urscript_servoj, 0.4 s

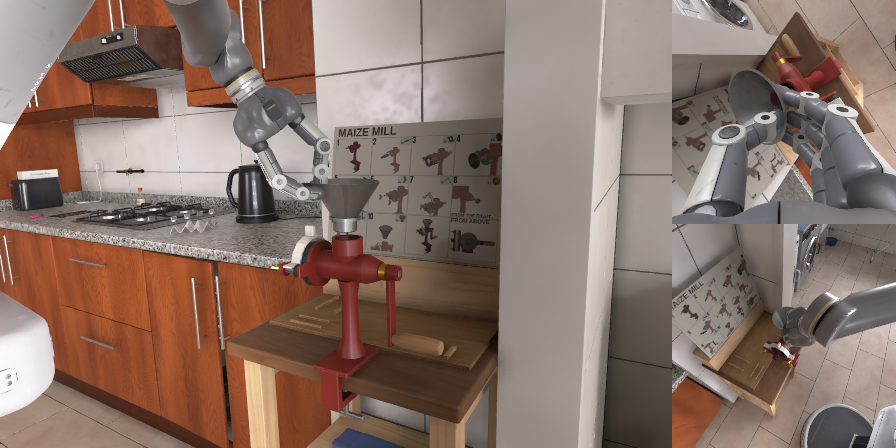R joints 74 49 106 120 129 -95 120, 576 -76 316, 43 -31 -85, -68 51 -53, 0, tips 0 -9 174, 30 5 176, 0 11 177, -30 3 176. Torso joints 795. Base. Camera 10 -628 389, 73 66 -18, 66 -75 -4
servoj([1.2942, 0.8548, 1.8453, 2.0966, 2.2478, -1.6647, 2.0868])
rq_move(255)
set_thumb([0.000, -0.009, 0.174])
set_index([0.030, 0.005, 0.176])
set_middle([0.000, 0.011, 0.177])
set_ring([-0.030, 0.003, 0.176])
set_torso([0.795])
set_base([0.000, 0.000, 0.0000])

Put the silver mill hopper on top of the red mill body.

servoj([1.2901, 0.8518, 1.8329, 2.1039, 2.2403, -1.6598, 2.0896])
rq_move(254)
set_thumb([0.000, 0.016, 0.160])
set_index([0.030, -0.006, 0.171])
set_middle([0.000, -0.007, 0.168])
set_ring([-0.030, -0.009, 0.170])
set_base([0.000, 0.000, -0.0002])
